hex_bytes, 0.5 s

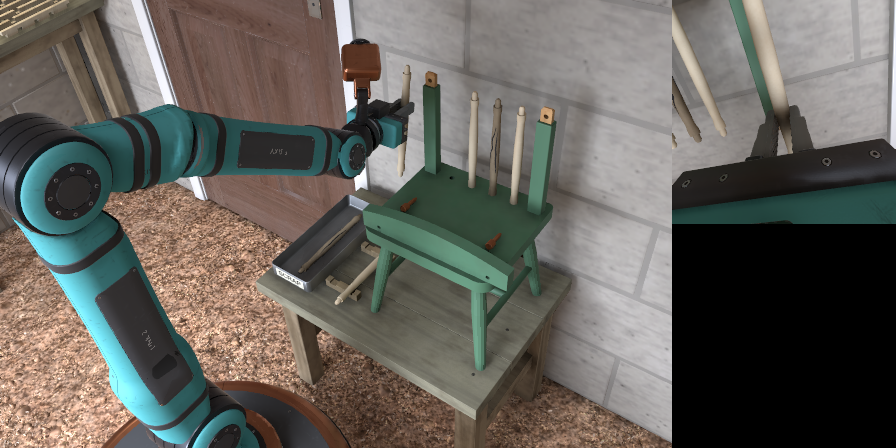R 52 771 1158, 58 15 80, -81 -2 59, 16. Camera 1242, -7 68 73, 99 11 0

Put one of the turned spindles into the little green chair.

8EF5F7AFB85E6CF7E5FFF
